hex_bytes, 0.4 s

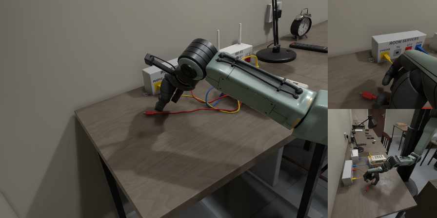R -57 371 653, -51 86 10, 19 -1 98, 11, tips 22 35 128, 23 78 131, 8 52 89, -14 48 80. Base. Camera 1172, -6 51 86, 99 11 0

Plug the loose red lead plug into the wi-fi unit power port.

82C80687381681B816E7A800800800800800800800800800800800800800800800
